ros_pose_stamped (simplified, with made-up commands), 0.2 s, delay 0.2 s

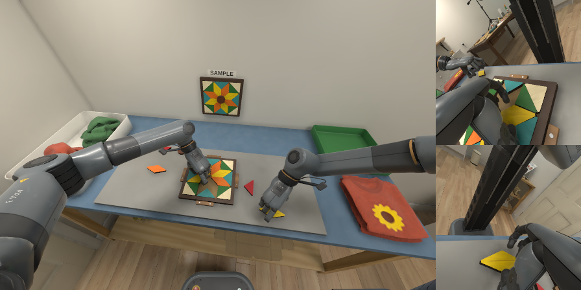R 359 -199 34, -1 0 -100, -65 76 0, 25, tips 17 18 108, 27 75 109, 6 44 75, -13 40 66. L 499 78 37, 0 0 -100, 68 74 0, 26, tips 17 -17 108, 27 -75 110, 6 -44 74, -13 -40 66. Base. Camera 130 0 630, 68 0 -73, -1 -100 0
right_pose: {position: {x: 0.3588, y: -0.1992, z: 0.0335}, orientation: {x: 0.348, y: -0.937, z: 0.001, w: 0.003}}
right_gripper: {position: 0.0248}
right_thumb: {thumb_x: 0.0168, thumb_y: 0.0180, thumb_z: 0.1076}
right_index: {index_x: 0.0265, index_y: 0.0747, index_z: 0.1089}
right_middle: {middle_x: 0.0056, middle_y: 0.0438, middle_z: 0.0745}
right_ring: {ring_x: -0.0131, ring_y: 0.0405, ring_z: 0.0665}
left_pose: {position: {x: 0.4988, y: 0.0776, z: 0.0367}, orientation: {x: 0.362, y: 0.932, z: -0.001, w: 0.002}}
left_gripper: {position: 0.0255}
left_thumb: {thumb_x: 0.0171, thumb_y: -0.0174, thumb_z: 0.1081}
left_index: {index_x: 0.0266, index_y: -0.0753, index_z: 0.1095}
left_middle: {middle_x: 0.0056, middle_y: -0.0435, middle_z: 0.0741}
left_ring: {ring_x: -0.0131, ring_y: -0.0401, ring_z: 0.0662}
base: {forward: 0.0000, left: 0.0000, turn_left: 0.000}

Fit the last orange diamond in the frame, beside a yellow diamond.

right_pose: {position: {x: 0.3587, y: -0.1992, z: 0.0336}, orientation: {x: 0.348, y: -0.937, z: 0.001, w: 0.003}}
right_gripper: {position: 0.0251}
right_thumb: {thumb_x: 0.0169, thumb_y: 0.0185, thumb_z: 0.1076}
right_index: {index_x: 0.0262, index_y: 0.0747, index_z: 0.1088}
right_middle: {middle_x: 0.0056, middle_y: 0.0442, middle_z: 0.0742}
right_ring: {ring_x: -0.0133, ring_y: 0.0400, ring_z: 0.0657}
left_pose: {position: {x: 0.5135, y: 0.1329, z: 0.0532}, orientation: {x: 0.416, y: 0.909, z: 0.000, w: 0.002}}
left_gripper: {position: 0.0259}
left_thumb: {thumb_x: 0.0173, thumb_y: -0.0181, thumb_z: 0.1082}
left_index: {index_x: 0.0261, index_y: -0.0754, index_z: 0.1095}
left_middle: {middle_x: 0.0056, middle_y: -0.0439, middle_z: 0.0747}
left_ring: {ring_x: -0.0133, ring_y: -0.0402, ring_z: 0.0659}
base: {forward: -0.0001, left: 0.0000, turn_left: 0.000}
